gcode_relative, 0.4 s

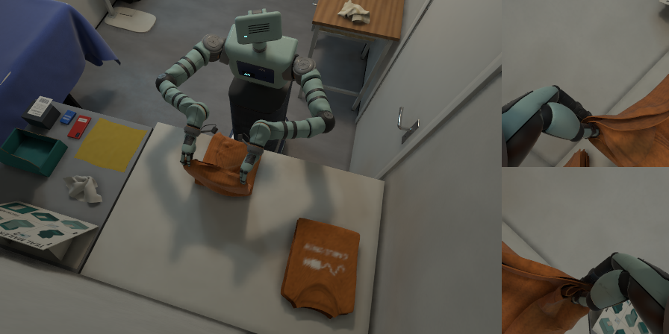R 716 -94 262, 48 0 -88, 88 0 48, 0, tips 13 30 105, 17 42 105, 2 42 105. L 717 138 263, 48 -1 -88, -88 0 -48, 0, tips 13 -30 106, 18 -42 106, 6 -43 106. Base. Camera 1114 293 1315, -40 -13 -91, -32 95 1

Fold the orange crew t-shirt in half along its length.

T1 G91 G1 X9.4 Y-0.3 Z-1.1 A0.0 B0.4 C0.0 S0.0
T2 G91 G1 X9.3 Y0.4 Z-1.1 A0.0 B0.3 C0.0 S0.0
